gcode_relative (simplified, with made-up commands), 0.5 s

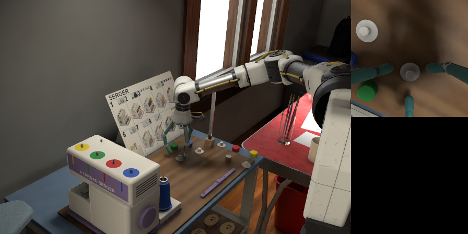R 576 -492 822, 1 0 -100, 24 97 0, 62, tips 0 -38 200, 33 19 199, -33 19 199. Base. Camera 67 786 1668, 35 -83 -44, -91 -41 4

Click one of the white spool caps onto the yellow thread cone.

G91 G1 X-2.8 Y-0.1 Z-17.5 A-0.3 B0.4 C0.0 S31.7
M100 (thumb) 0.0 18.2 0.1
M100 (index) -14.4 -8.2 0.2
M100 (middle) 15.3 -8.3 0.2
